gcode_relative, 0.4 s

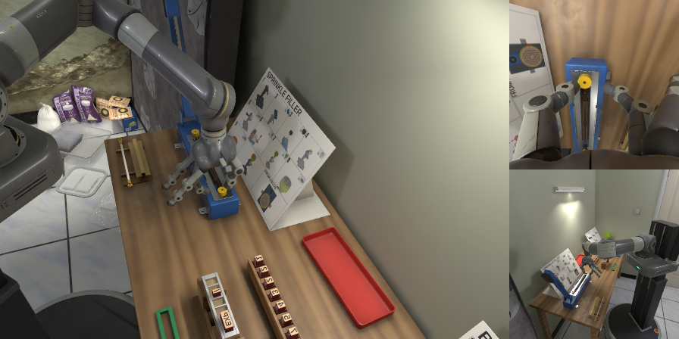R 432 -272 100, 1 -1 -100, -77 64 -1, 40, tips 0 -37 178, 30 124 157, 0 26 178, -30 125 157. Base. Camera -217 -700 868, 67 32 -67, 48 -88 6

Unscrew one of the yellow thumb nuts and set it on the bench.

G91 G1 X8.5 Y-18.5 Z-1.5 A0.0 B-0.1 C-17.0 S22.2
M100 (thumb) 0.0 5.1 -1.8
